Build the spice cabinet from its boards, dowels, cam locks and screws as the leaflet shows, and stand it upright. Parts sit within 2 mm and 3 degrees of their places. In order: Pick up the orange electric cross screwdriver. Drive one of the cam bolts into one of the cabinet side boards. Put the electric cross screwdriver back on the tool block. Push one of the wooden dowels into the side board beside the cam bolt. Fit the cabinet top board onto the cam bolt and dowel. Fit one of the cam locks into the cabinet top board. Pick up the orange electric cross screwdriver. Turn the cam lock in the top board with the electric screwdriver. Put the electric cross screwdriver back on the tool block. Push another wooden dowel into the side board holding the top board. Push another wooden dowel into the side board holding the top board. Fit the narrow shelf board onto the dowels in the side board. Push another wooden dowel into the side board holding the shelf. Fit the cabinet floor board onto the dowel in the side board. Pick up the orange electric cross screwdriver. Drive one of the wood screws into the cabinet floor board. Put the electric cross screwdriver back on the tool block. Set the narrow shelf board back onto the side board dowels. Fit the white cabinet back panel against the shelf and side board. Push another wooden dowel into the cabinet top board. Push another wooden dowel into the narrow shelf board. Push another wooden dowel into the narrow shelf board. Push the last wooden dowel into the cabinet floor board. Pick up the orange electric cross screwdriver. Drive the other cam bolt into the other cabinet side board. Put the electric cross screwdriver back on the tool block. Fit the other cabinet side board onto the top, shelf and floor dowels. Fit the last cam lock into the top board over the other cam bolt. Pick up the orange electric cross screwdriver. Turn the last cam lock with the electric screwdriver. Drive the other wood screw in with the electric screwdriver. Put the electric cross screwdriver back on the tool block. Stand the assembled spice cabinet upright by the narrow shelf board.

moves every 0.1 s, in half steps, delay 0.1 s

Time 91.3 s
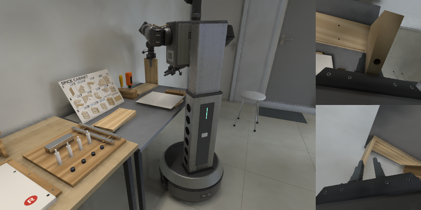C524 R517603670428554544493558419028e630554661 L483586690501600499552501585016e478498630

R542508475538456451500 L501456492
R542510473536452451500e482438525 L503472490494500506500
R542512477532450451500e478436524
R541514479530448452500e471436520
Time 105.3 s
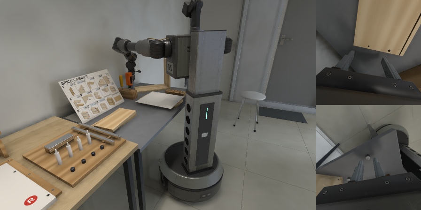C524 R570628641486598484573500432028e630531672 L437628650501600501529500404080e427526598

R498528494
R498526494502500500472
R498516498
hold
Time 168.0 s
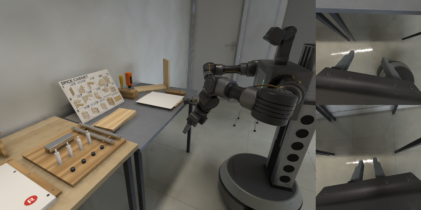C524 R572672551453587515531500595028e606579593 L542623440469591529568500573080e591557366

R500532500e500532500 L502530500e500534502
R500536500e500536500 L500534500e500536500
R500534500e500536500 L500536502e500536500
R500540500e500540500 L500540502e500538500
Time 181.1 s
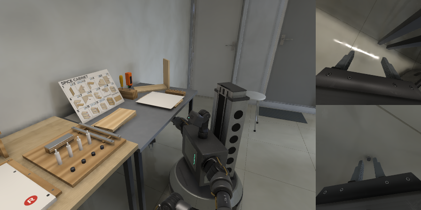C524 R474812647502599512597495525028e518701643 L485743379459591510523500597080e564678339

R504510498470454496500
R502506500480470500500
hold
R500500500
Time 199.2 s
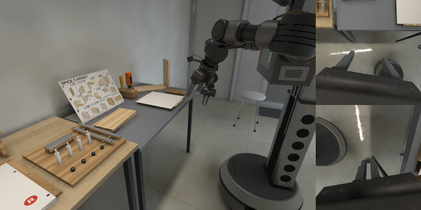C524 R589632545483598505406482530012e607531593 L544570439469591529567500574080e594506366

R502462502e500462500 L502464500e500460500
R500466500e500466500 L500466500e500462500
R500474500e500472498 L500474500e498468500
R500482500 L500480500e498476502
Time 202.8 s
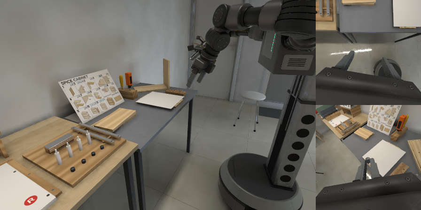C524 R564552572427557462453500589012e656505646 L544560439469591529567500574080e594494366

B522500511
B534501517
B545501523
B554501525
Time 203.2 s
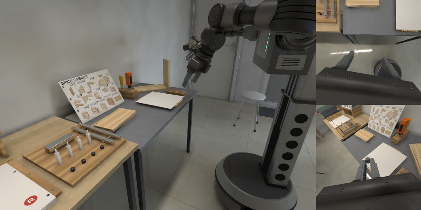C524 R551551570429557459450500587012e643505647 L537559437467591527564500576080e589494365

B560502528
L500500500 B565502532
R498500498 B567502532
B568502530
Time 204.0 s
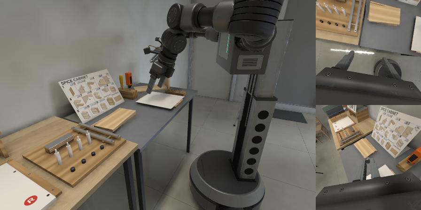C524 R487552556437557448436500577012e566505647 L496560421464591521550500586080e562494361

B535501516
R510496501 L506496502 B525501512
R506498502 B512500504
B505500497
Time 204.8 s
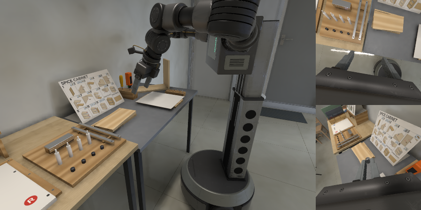C524 R472551556437557448436499577012e544505647 L481559422463590521550500587080e547494360

B526499450
B529499442
R502500504 B533498435
L500498502 B536498430
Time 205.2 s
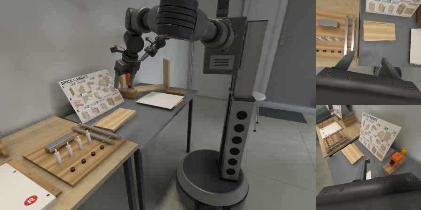C524 R469552580430557458448500585012e555505657 L458560445467591527563500578080e517494373

B539497425
L498500502 B541497420
L500500504 B543497417
R502500504 B544497417
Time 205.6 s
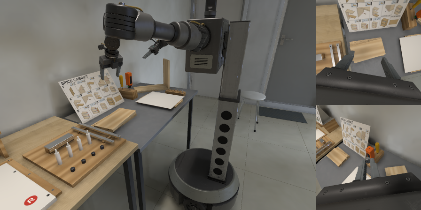C524 R473552613422557474468500595012e573505669 L432560485474591533578500562080e474494400

B544496416
B543496416
B541497421
B539497426
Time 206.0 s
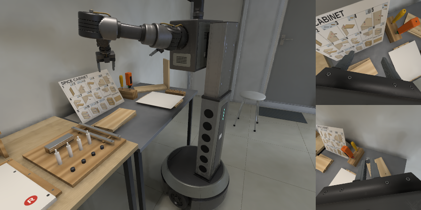C524 R486552649418557494492500600012e597505678 L414560534483591539591500541080e435494442

B537497429
B534497435
L502498498 B531498443
R500500498 B527498451
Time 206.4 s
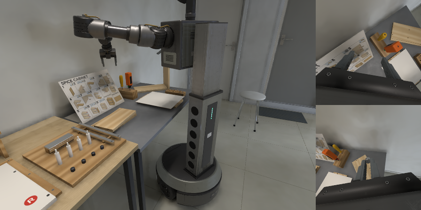C524 R503552674419557511513500599012e618505681 L409560577491591541598500522080e410494484

B521499460
B516499468
R500496494 L500498494 B512499477
R500496496 L500498494 B507499487
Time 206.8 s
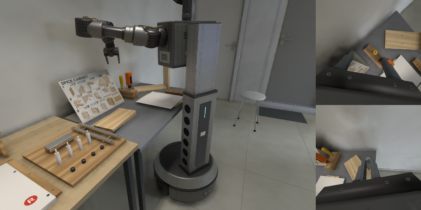C524 R514552687421557520524500597012e630505681 L410560601496591542599500510080e399494511

R498498498
hold
hold
hold
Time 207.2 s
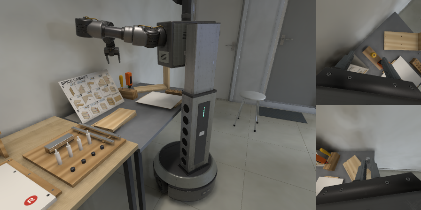C524 R515552688421557521525500597012e632505681 L410560603496591542600500509080e398494516

hold
hold
hold
hold
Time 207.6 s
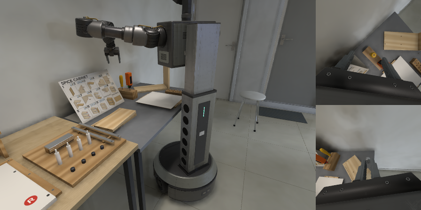C524 R515552689421557521525500597012e632505681 L410560604496591542600500509080e398494516

R535482483500494506500 L512532521492518507500 B500500500
R566474471499486512500 L523566544487536513500
R576496470499482514500 L532582558483544517500
R562534477497482516500 L534580558483544517500
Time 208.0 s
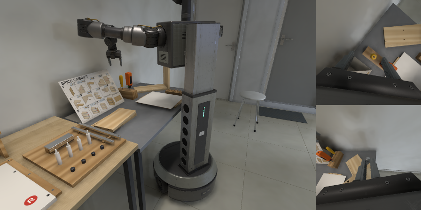C524 R523548685417553516520501598012e641506677 L413568609497593537600506493080e397495524

R537568483497482516500 L532582558483546515500
R513590489499482516500 L526584556485544513500e516520605
R500602494501482516500 L526584554485544511500e522524603
R500606496499484516500 L528584554485546509500e528528600
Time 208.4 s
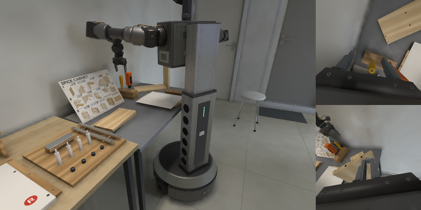C524 R530563681410544504507503600012e653517671 L420586621498596526591513460080e399498547

R502602496499484516500 L530580556485546509500
R504602496499484516500e476558502 L532580556485548509500
R502602494499484516500 L530578556486548507500
R500604496499484516500 L528580554486546505500
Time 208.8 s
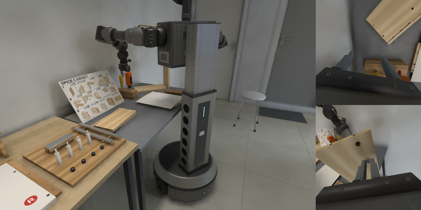C524 R530584681406533493494504600012e650529670 L426602633499599515571512431080e406505568

R500604494499486516500 L528580554486546505500
R500604494501486516500 L530582556486548503500
R502602496501486516500 L530580556486548501500
R502602496499484518500 L528574552486544501500
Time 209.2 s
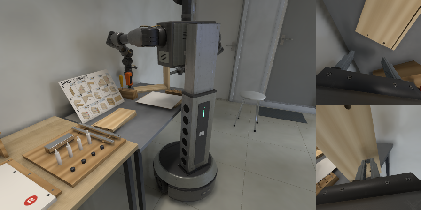C524 R530603680404523484484503599012e642544670 L431617643500600507548506412080e420515588

R500602496499486518500 L517546533492528501500
R498594496499488516500 L505518514
R485558491501492508500 L498500500
R473522488
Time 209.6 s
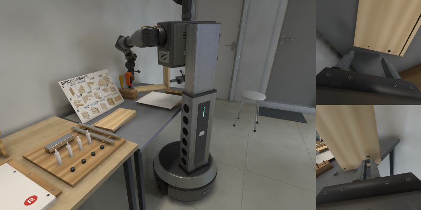C524 R530626679404510472472501596012e629564664 L435628650500600500528500404080e433523599

R477502494
hold
hold
hold
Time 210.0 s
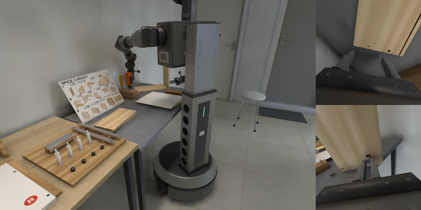C524 R526627678405510472472500596012e624567663 L435628650500600500528500404080e433523599

hold
hold
R498498500
hold
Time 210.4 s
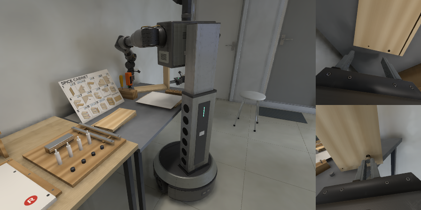C524 R526627678405511472472500596012e624567663 L435628650500600500528500404080e433523599

R500498500
hold
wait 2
L504528500500502502500
L506554502
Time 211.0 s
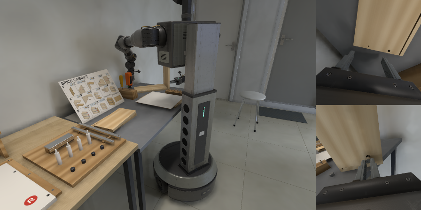C524 R526627678405511472472500596012e624567664 L435628650500600500528500404080e433523599

R494500498 L510546501
R488500499500500502500 L508516503500500500500
R486500495 L506500502
R486502495
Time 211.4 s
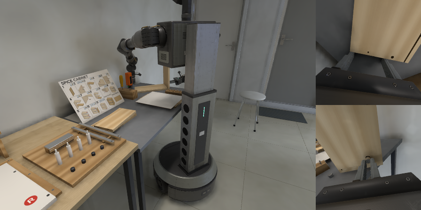C524 R524627677404510472472500596012e623567663 L437635650500600500527500404080e436528600

hold
hold
hold
hold
R500498498
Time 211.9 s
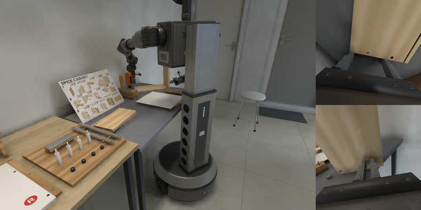C524 R523627677404510472472500596012e622568663 L437635650500600500527500404080e436528600

R500498498498500500500 L500500500
hold
hold
hold
R496500496
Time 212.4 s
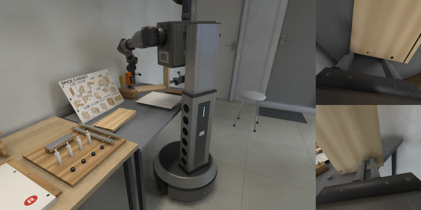C524 R523627677404509472472501596012e622568663 L437635650500600500527500404080e436529600

R490500495
R486500495
R486500495
R490498497
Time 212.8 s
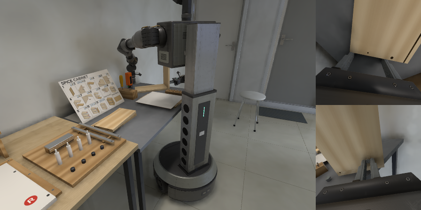C524 R521627676404510472472501596012e621568663 L437635650500600500527500404080e436529600

hold
hold
R496498498500500500510
R496498498500500500508
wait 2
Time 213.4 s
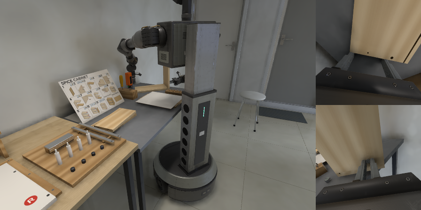C524 R521627676404510473473501596015e621568663 L437635650499600500528500404080e436529600

R504500500
R516500503
R520502504500500500478
R512506503
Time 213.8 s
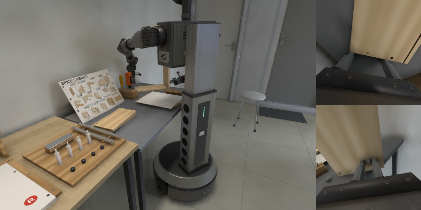C524 R522627676404510472472501596020e621568663 L437635650500600500528500404080e436529600

R502508502
hold
hold
hold
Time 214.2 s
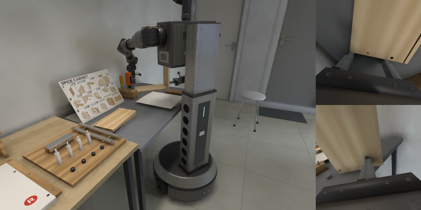C524 R523628677404510472472501596000e622569663 L437635650500600500528500404080e436529600

R494500496
R484500495
R477498494
R484498495
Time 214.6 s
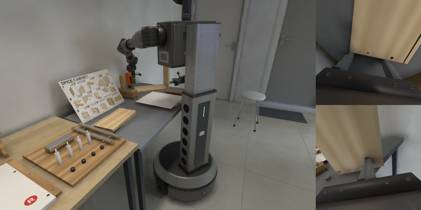C524 R521628676404509472472501596000e621569663 L437635650499600500528500404080e436529600

R504498500
R525498506
R543500511
R547500512
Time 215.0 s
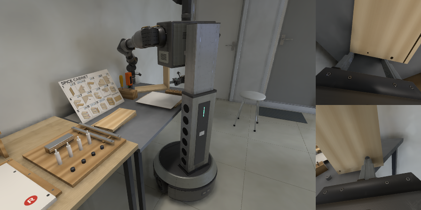C524 R523628677404510472472501596000e621569663 L437635650500600500528500404080e436528600

R531500510
hold
hold
hold
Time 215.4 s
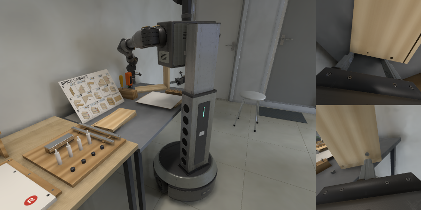C524 R529628678404510472472501596000e625568662 L437635650500600500528500404080e436529600

R500456500 L494488498
R502410500 L490474497
R502384500 L486454495
R502384496 L488436495502496500500
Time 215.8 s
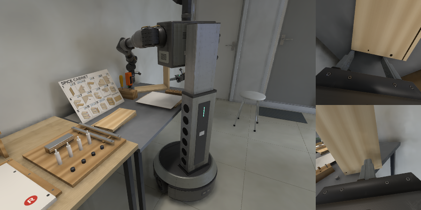C524 R529617678404510473473501596000e630561666 L436632650500600500527500404080e435527600

R500384498 L500414498516480495500
R500386500 L514398499531464488500
R500386500e535428515 L522386500541454481500
R500386498 L522382500542454477500
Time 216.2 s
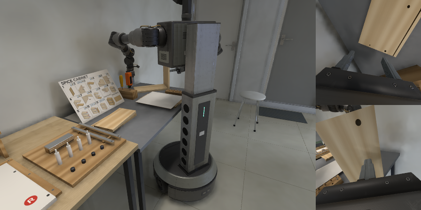C524 R529593678404510473473501596000e640546670 L437614650504599515544512411080e423515591

R500386500 L524380502540454475500
R500388500e520468498 L526382502538456471500e445470406
R502388502e530444500 L526382502538456467500e451476411
R502388500 L524380502537458463500e459486409
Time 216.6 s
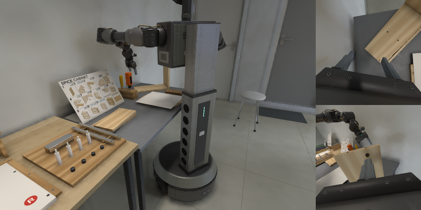C524 R528570678404510472472501596000e647533671 L442589650511589544572523435080e407507570

R500384500 L524380500537462459500e468492418
R498394498 L522380500535464457500
R500436498 L524382498535466455500
R500472502 L522384502533470455500
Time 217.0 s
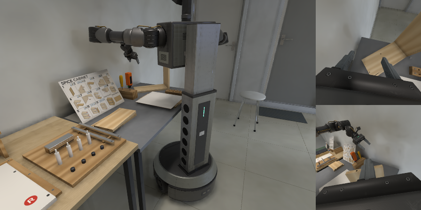C524 R528548678404510473473500596000e652522671 L447564650518570569592513463080e400505553

L514430501520482470500
L506474502
hold
hold
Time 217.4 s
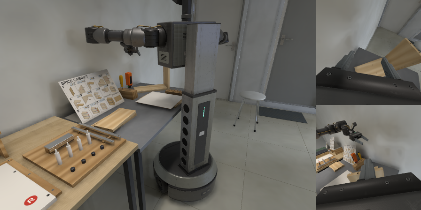C524 R529546678404510472472501596000e653521671 L449551650521558579597500475080e398505544

hold
hold
hold
hold
L498502502
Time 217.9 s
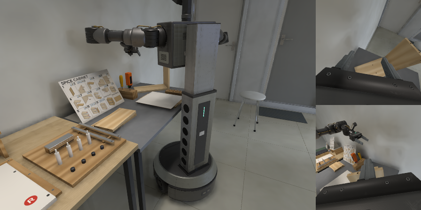C524 R529547678404510472472501596000e653521671 L449551650521558579597500474080e398505544

hold
L500500500
hold
B500500503
B500500513
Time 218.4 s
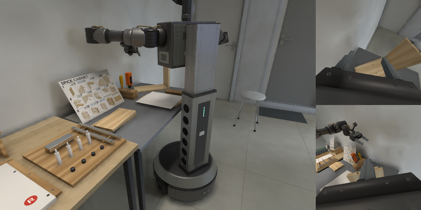C524 R528547678404510472472501596000e653521671 L449552650521558579597500474080e398505545

B500500528
L498500496 B500500543
B500500555
R496498496 L496500496 B500500565
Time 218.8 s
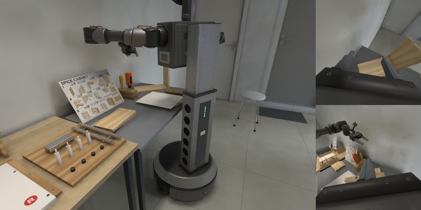C524 R519547676407509466466501594000e644521677 L442552643515558580598500481080e398505533

B500500572
R498500498 L498500498 B500500574
B500500576
B500500572
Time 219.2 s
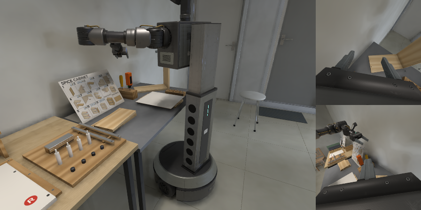C524 R492547665416510447447501585000e614521692 L423552617498558582600500502080e404505501

B500500569
B500500561
B500500548
L504498502 B500500535
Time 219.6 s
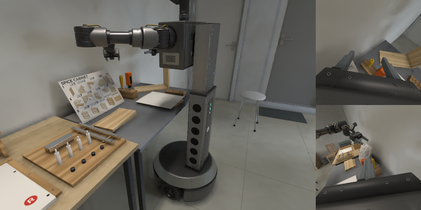C524 R469547650428510431431501573000e583521701 L411552588482558580598500522080e415506471

R504500504 L504498504 B500500520
hold
R504500504 L500500506
L500500504
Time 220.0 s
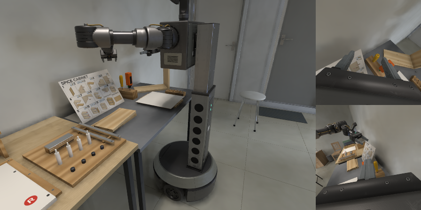C524 R462547644433510427426501568000e572521702 L409552578477558578596500528080e420505462

hold
hold
R486514473502504474540
R474530450506506445540
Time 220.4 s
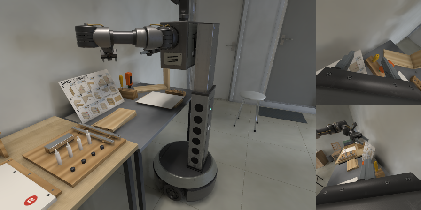C524 R462547644433510427426501568000e572521702 L409552579477558578596500528080e420505462

R467534438509510433540
R467536438509514433540
R469536440511520435540
R472534444511524435527e386438475
